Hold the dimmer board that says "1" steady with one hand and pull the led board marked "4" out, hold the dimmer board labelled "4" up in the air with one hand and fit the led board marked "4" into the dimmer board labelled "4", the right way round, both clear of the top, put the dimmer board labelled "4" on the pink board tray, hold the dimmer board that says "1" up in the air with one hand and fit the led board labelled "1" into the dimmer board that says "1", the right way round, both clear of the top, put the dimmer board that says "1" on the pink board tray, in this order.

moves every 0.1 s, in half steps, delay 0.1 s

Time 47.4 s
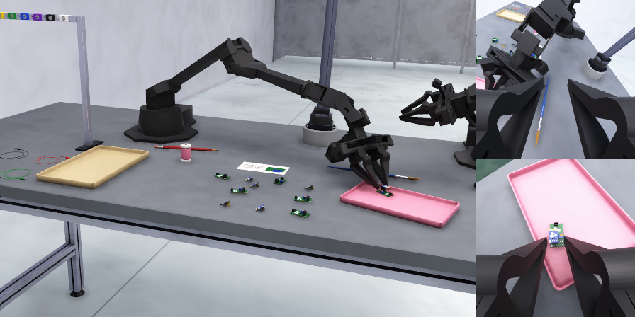C517 R575598516532580449412504452022 L595564546423545546545486588031

R509410505493502489500
R505390509498510483500
R498382512507526475500
R485390516522546466500
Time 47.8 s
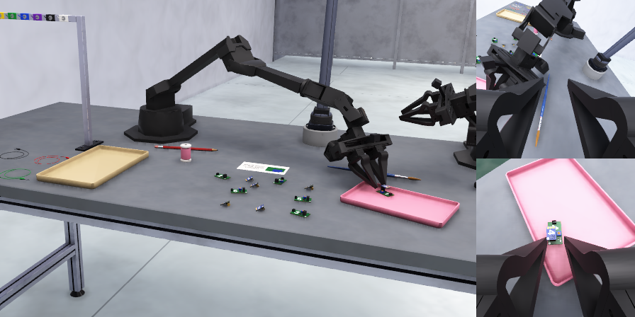C517 R574595517531580449411506455022 L595564546423545546545486588031

R469406516536568459511
R457418514548590454500
R447426508553604450500
R438434504558612451500
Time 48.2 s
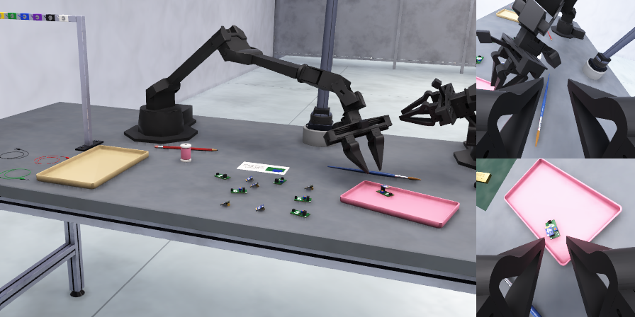C517 R569589521528586457404529496033 L595564546423545546545486588031

R438436504558616454500
R438438504558618457500
R442438505557620461500
R447436505556622463500
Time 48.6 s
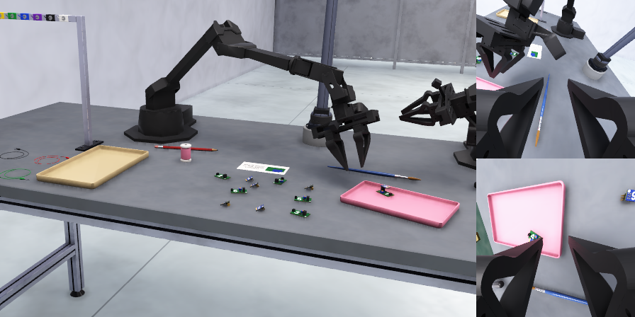C517 R559588523523593472433536565033 L595564546423545546545486588031

R449436505555622467500 L492488494499500504500
R451434504554622472500 L477490487505502504500
R448446504555622480500 L453490472509504505500
R445462504557624487500 L424486454515508507500
